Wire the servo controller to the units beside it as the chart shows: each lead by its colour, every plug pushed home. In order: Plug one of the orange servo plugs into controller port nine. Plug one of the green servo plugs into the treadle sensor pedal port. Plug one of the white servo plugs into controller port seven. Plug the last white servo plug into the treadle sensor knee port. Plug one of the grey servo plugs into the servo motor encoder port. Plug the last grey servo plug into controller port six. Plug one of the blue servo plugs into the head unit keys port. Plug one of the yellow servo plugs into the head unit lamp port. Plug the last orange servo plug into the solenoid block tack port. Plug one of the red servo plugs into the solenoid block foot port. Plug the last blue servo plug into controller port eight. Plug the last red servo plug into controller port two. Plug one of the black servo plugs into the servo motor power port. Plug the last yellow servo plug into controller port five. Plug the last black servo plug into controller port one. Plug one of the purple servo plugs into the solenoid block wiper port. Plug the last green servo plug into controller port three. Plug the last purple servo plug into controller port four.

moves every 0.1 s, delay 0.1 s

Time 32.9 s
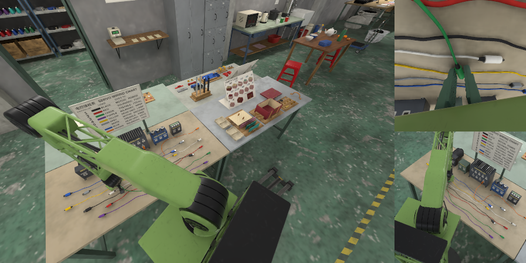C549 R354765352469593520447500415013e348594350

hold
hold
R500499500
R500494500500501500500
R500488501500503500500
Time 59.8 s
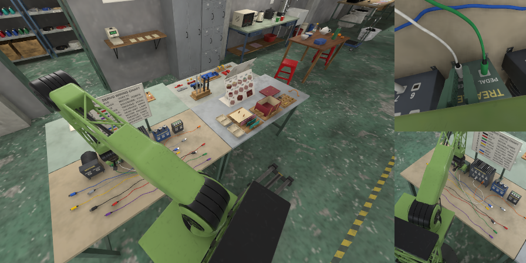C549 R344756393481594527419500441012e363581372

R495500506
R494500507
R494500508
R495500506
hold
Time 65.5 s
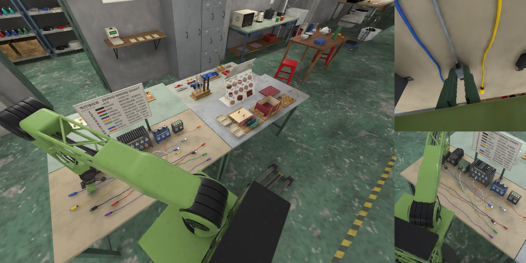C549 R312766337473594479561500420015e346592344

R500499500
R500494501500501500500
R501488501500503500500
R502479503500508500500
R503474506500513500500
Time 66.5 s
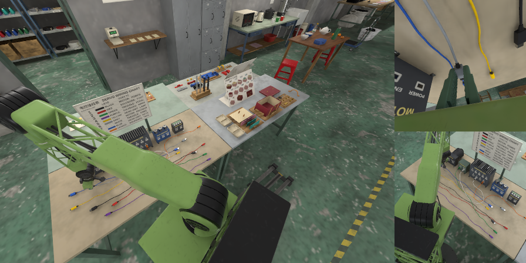C549 R315755343467594490526499404015e350581344

R505498514501526499500
R505498514500526499500
R506497514500526500500
R507497515501526500500
R506497514501526500500
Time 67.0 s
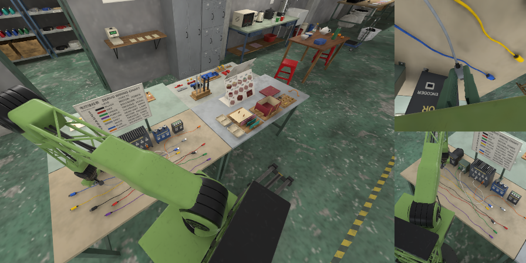C549 R318753351467594507477499403015e350579342

R506498514500525500500
R506498515500525500500
R505499515500526500500
R503501516501525500500
R496507520501519499500
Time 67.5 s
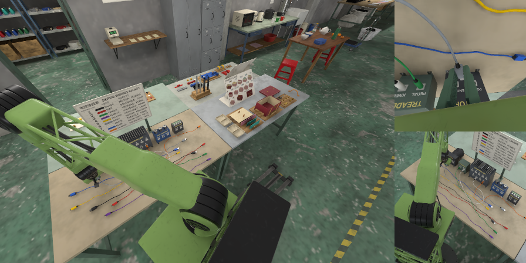C549 R321752360475594523431499428015e349578341

R489512523500513499500
R488510519500508500500
R491504513
R496500506
R499500502
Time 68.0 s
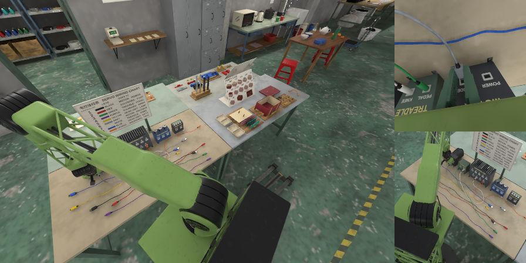C549 R317756368480594528419500441015e349583344

hold
R500500500
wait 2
R500500501
R499500502499500500500
R498501503
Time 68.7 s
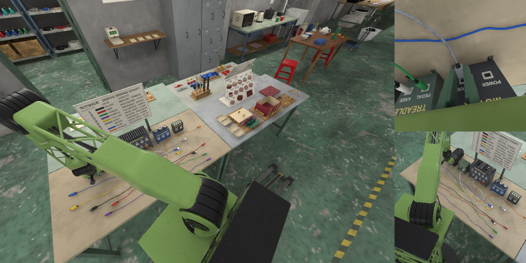C549 R317756369480594528419500441015e349583344

R497500504499500499500
R497500505
R497500505
R496501504
R496501505
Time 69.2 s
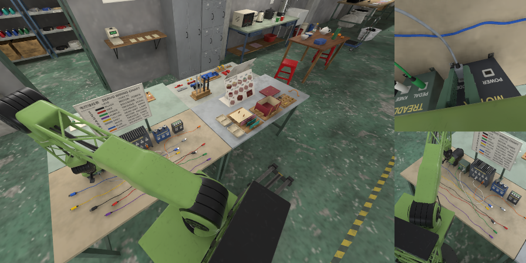C549 R315756371481595526419500441015e349583346

R496500505
R495501506
R494501507
R494501508501500501500
R495501506
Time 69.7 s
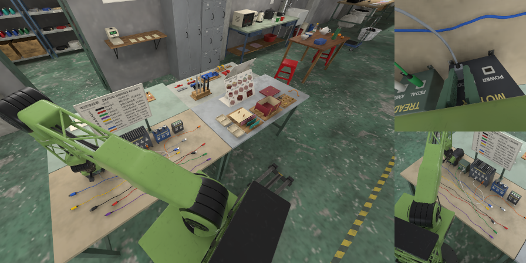C549 R314756373481595526419500441015e350583347

hold
R500501501500500500500
R499501501
hold
hold
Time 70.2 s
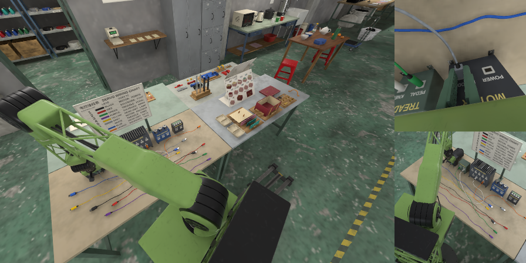C549 R314756373481595525419500441015e350583347

hold
hold
R500500500
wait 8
R500500500500500500510
R500500500500500500509
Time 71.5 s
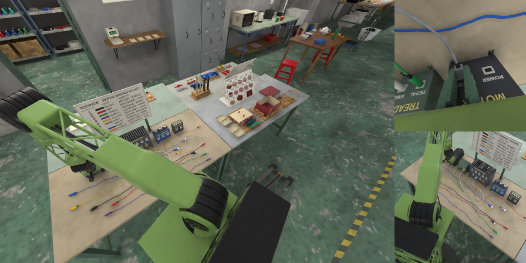C549 R314756373481595526419500441015e350583347

hold
hold
R500498499
R501494498501500501500
R505487497502501502500
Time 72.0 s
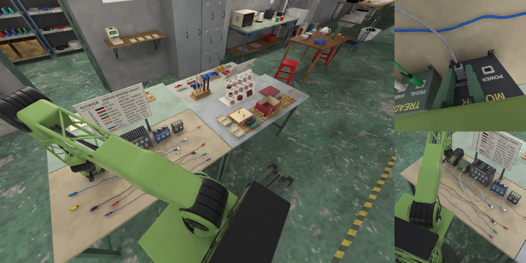C549 R314755372481595526419500441024e350583347

R512479497502503502500
R525479502501507501500
R541488512501512500500
R553498520501516500500
R556501523500518500500
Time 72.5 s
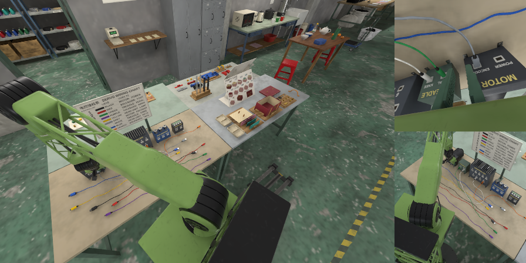C549 R328748375483593531412499453024e353574348

R558502523500519499500
R558502523500519499500
R558503523500518499500
R557502523500518500500
R552502521500517500500
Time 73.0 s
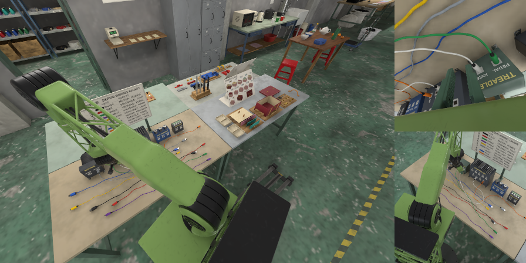C549 R359748388494594535401499485024e361573364

R544501517500514499500
R533501512500511499500
R522501508500507499500
R512501505500504499500
R505500502
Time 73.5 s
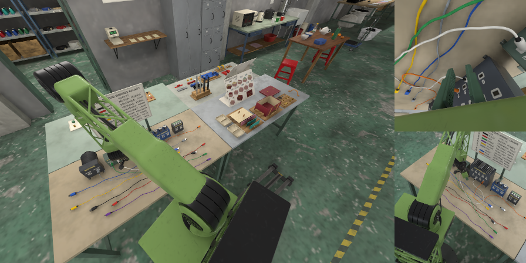C549 R378749395502594535400500506024e369574377

hold
hold
B500500499
B498495490
B496486473
R501500501500500501500 B494478457
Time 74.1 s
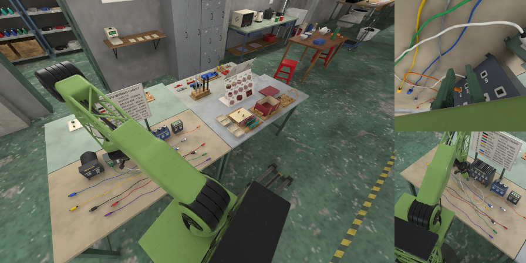C549 R379749396503594535400500507024e370574379

B493474449
B495475452
B497482465
B499493484
hold
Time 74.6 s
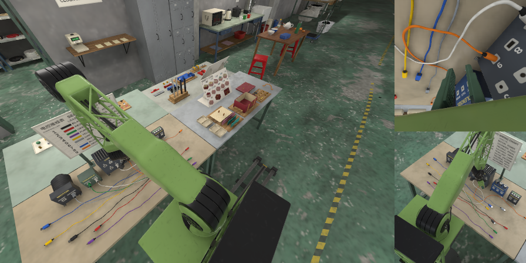C549 R378749395502594535400499507024e369575377

hold
hold
hold
hold
hold
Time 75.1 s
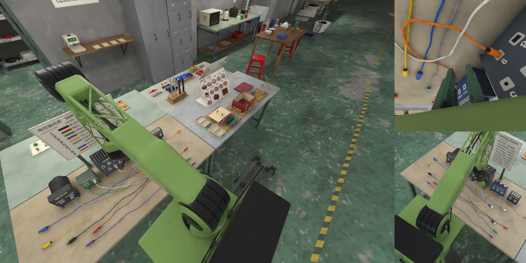C549 R378749395502594535400500507024e370575378

R505500503500502500500
R511500508500504500500
R520501515500508500500
R530501522500512500500
R540501529500516500500
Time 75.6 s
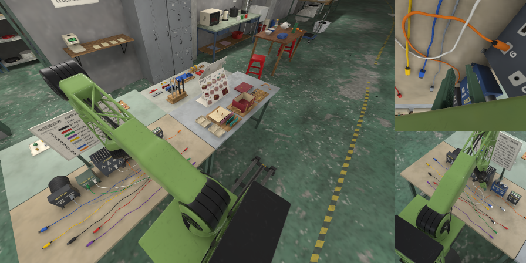C549 R383749399504594535401500513024e373575382

R547501534499519500500
R550502536499521500500
R551502537500521500500
R550502536500520499500
R548502535500520499500
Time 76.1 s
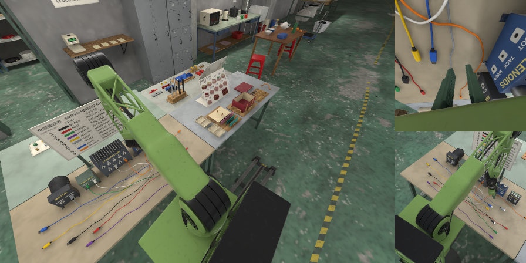C549 R408750417516594531411499547024e391575404

R541507530500517500500
R531511522500512500500
R518513513500507500500
R508512505
R502507501500501500500
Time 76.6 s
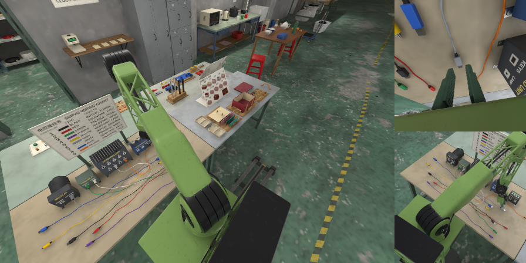C549 R427755431523594525427500569024e409581421

hold
hold
hold
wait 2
R500504500
R501509500
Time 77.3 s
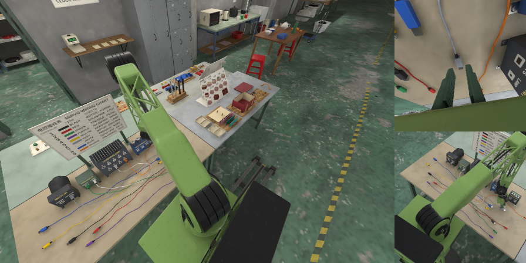C549 R427756431523594525428500569024e409581421

R502515501
R502519501
R502516501501500499500
R502511501
R501506501500500500500
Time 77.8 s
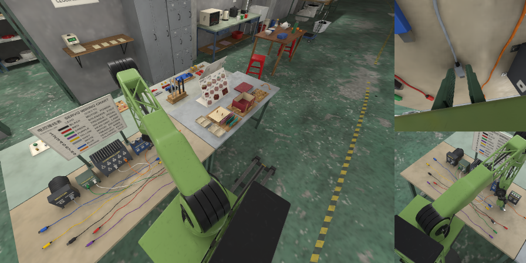C549 R428764431524594525428500569024e408589423

R501503502500500500476
hold
hold
hold
hold
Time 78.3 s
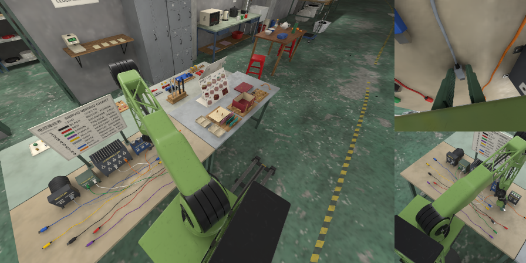C549 R428765432524594525428500569024e408591424

hold
hold
hold
R500499500
R499494499500498500500
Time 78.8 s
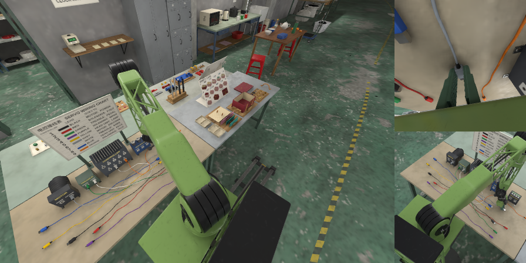C549 R428765432524594525428500569015e408591423

R498488498500496500500
R492479494500492500500
R484474487500487500500
R470480475500481500500
R458491464499477500500
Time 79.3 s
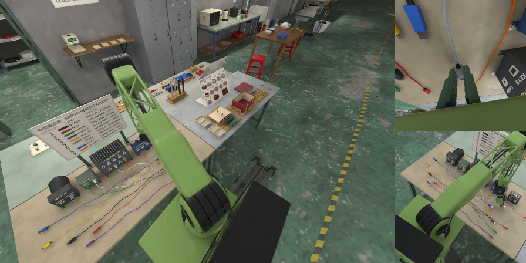C549 R423756428520594529418500557015e406583419

R451497460500475500500
R450497459500475500500
R450497458500475500500
R449498458499475501500
R449498459499475501500
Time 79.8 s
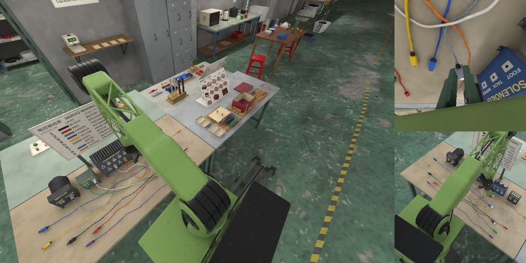C549 R397754406505594535401501513015e383580398

R450498459500475500500
R450498458500475500500
R450498458500475501500
R450497458499475501500
R450498458499475500500
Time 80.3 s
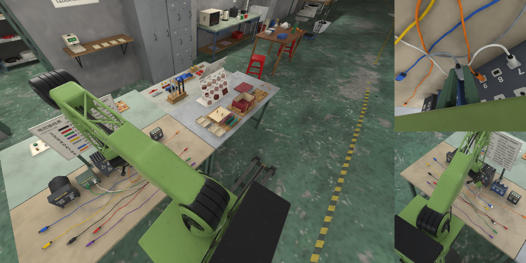C549 R367752380487594532407500462015e362578368

R450498460500475500500
R452501465500476501500
R459507483499480501500
R467513502499486500500
R478510512499492500500
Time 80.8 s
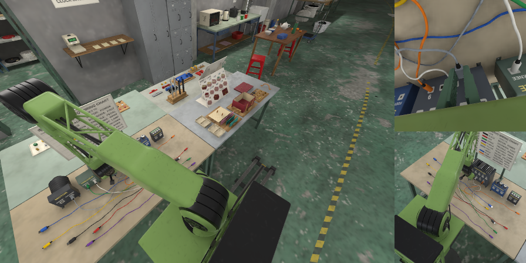C549 R343755368476594525429501430015e354580354

R487503511
R495500506
hold
hold
hold
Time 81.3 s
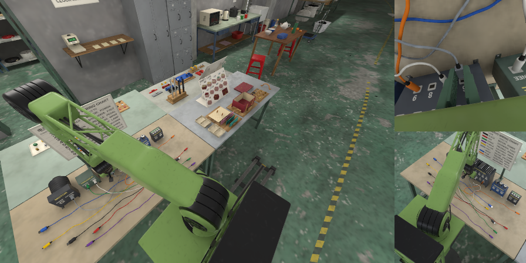C549 R340756371475594524431500428015e355581356

hold
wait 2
R499500501
R498500503
R497500504
R496500504
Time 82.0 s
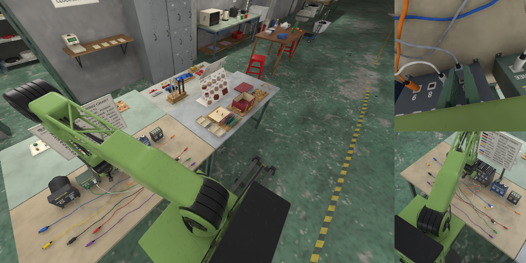C549 R339756371475594524431500428015e355581357

R496500503
R496501504
R495501505
R494501505
R494501505
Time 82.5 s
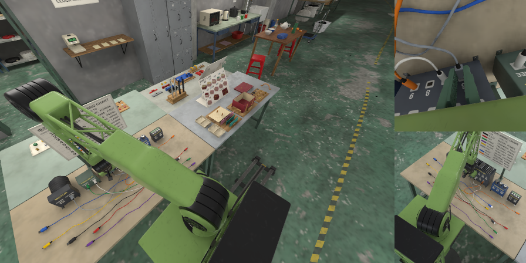C549 R338756373476594523431500428015e355581357

R493501506
R492501507
R494500506
hold
R499501500501500501500
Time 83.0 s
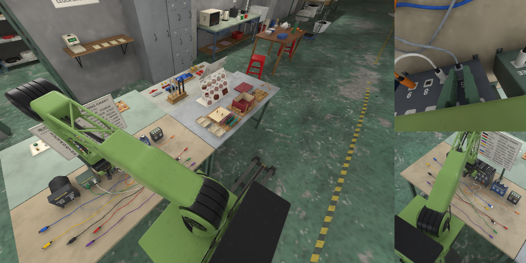C549 R337756374477595523431500428015e355580358

hold
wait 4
R500500500
hold
hold
hold
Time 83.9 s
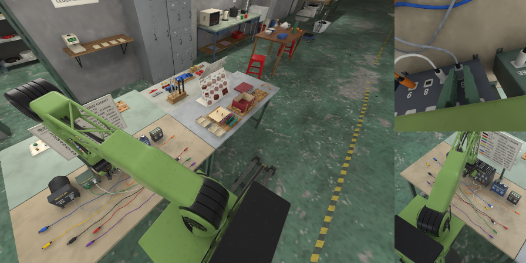C549 R337756374476594524431500428015e355581357

R500500500500500500510
R500500500500500500509
hold
hold
R500499499
R501494498
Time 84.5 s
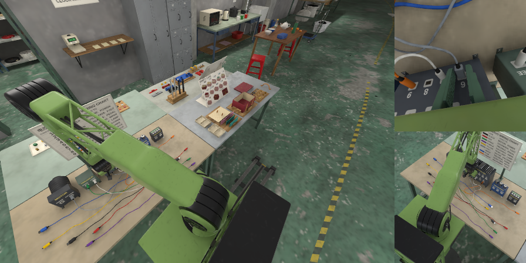C549 R337756373476594524431500428024e355581357

R504488497500501501500
R509480496500503501500
R516478496500508500500
R523487499500516500500
R527497503500522500500
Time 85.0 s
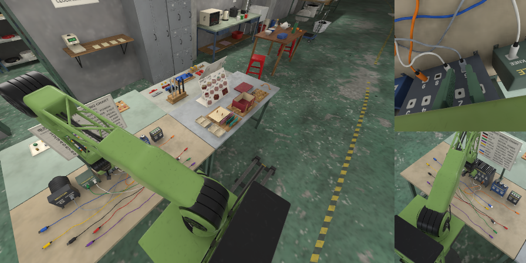C549 R344747372478594527422499438024e357572356

R530503505500524499500
R531503505500525499500
R530502504500525500500
R528502504500523500500
R524502504501520499500
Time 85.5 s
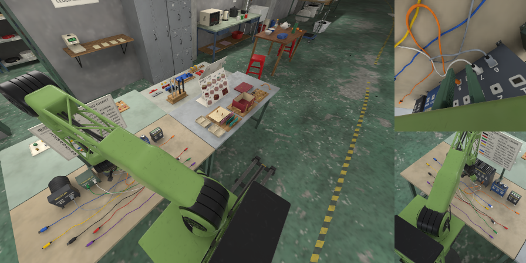C549 R358748374490594533403499474024e358573356

R518502503501516499500
R512501501500510500500
R508500501500506500500
hold
hold
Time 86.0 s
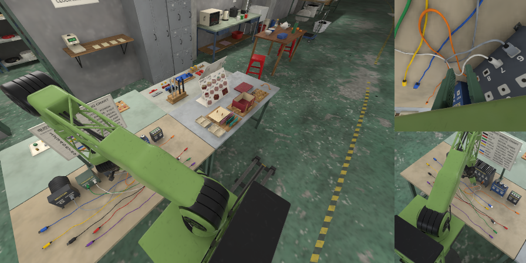C549 R366749375498594535400500496024e358574358

hold
hold
B499495492
B498485477
B498475461
B498470454
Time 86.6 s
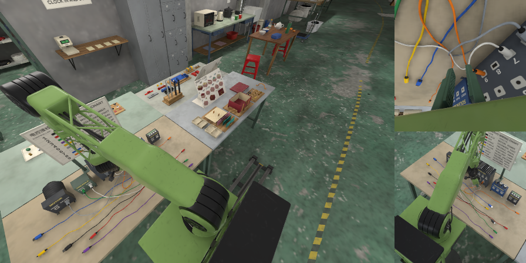C549 R366749376499594535400500496024e356574355

B498474459
B500485476
hold
hold
hold
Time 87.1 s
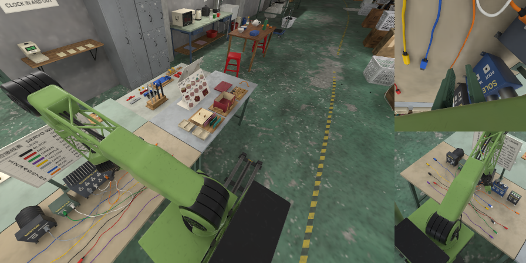C549 R366749375498594535400500496024e358574358

hold
hold
hold
hold
hold
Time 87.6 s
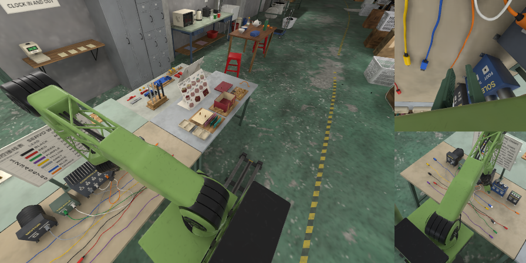C549 R366749375498594535400500496024e358574358

R502500500500502500500
R505500501500505500500
R510501501500508500500
R516501502500512500500
R521501502500517500500
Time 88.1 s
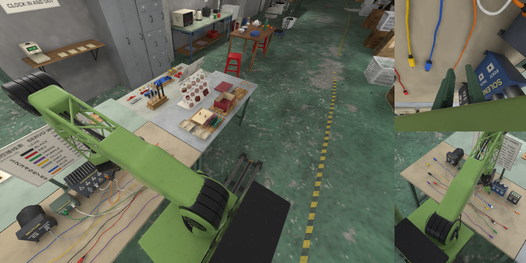C549 R369749376502594535400500505024e358575359

R525502503500521500500
R527502503500523500500
R528502503500523500500
R528502503499523500500
R527503502499522499500
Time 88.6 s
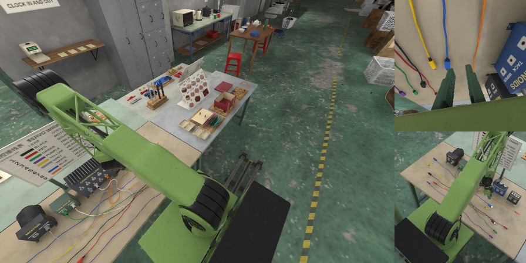C549 R383750377515594531410499544024e360576364

R523508502500519499500
R517513501500514500500
R510514501500508500500
R504511500500504500500
hold
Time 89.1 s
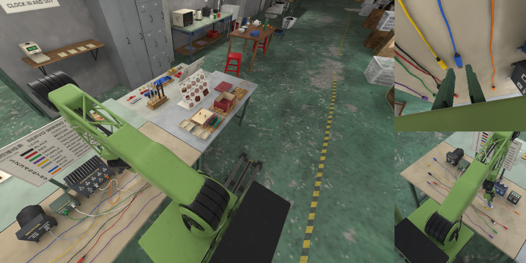C549 R392756378523594526425500567024e362582372

R500502500
hold
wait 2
R501504500
R501508501
R501515502500501500500
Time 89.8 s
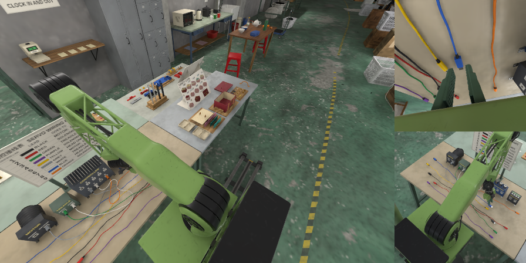C549 R392757378523594526425500567024e362583372

R502519502500502500500
R502516502
R502511502
R501505501
R501503501500500500476
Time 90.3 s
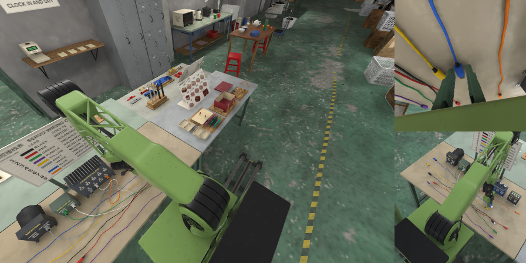C549 R393765379523594525427500568024e361592375

hold
hold
hold
R500499500
R499494499500498500500
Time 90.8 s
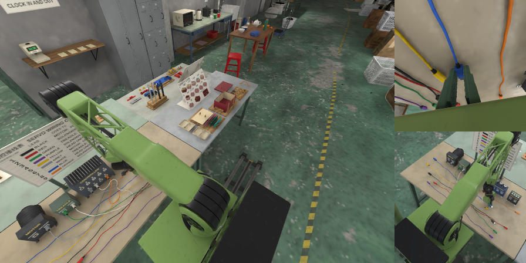C549 R394765379523594525427500568015e361592375

R499487499500496500500
R498478501500491500500
R498474505500485500500
R498481512500480500500
R498491519500476500500
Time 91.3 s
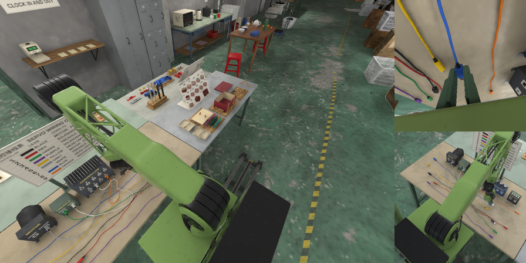C549 R393756381518594529416500554015e364582375

R498498522500473500500
R498498522500473500500
R499497521500473500500
R499497521500473500500
R498498521500473500500
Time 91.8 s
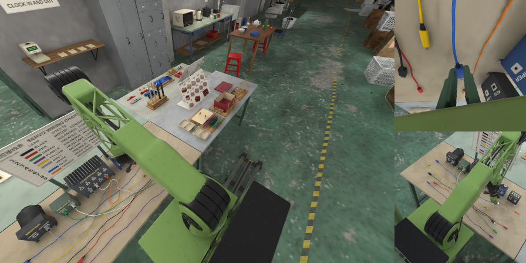C549 R392754391505594534401501512015e371581383

R498498521500473501500
R498498521500473501500
R498497521500473500500
R498497522500473500500
R499497521500473501500
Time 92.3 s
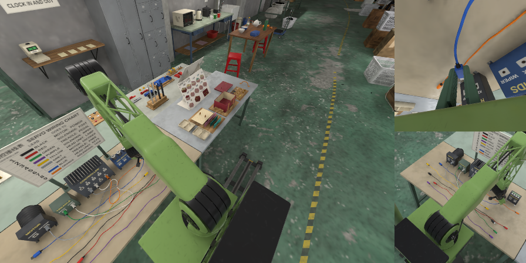C549 R391753402488594532408501461015e383580397

R498498521500473501500
R495500521500474500500
R488507521500479500500
R482513520500485500500
R481511515500491500500
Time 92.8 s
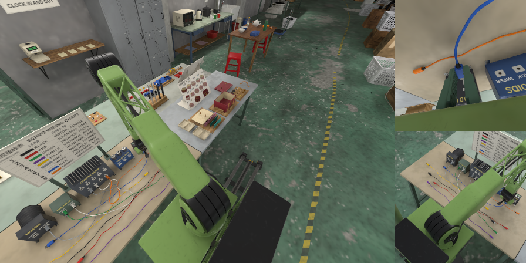C549 R388753414474594523436501423015e395579410

R486504510
R493500505
hold
hold
hold
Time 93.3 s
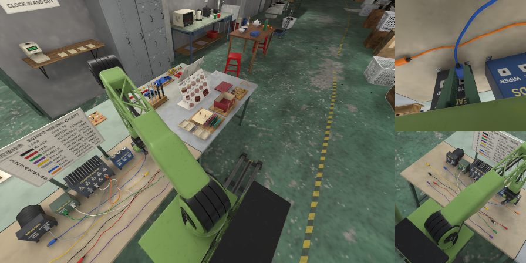C549 R382756419473594520442501419015e396581410

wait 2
R499500501
R498500502499500500500
R497500502
R496499502
R495499503
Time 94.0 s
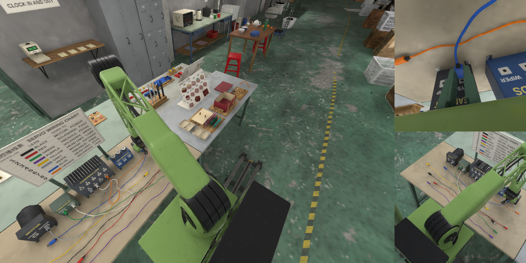C549 R381756420472594520442500419015e395581410

R496500503
R495500504
R494500504
R494500504
R493500505
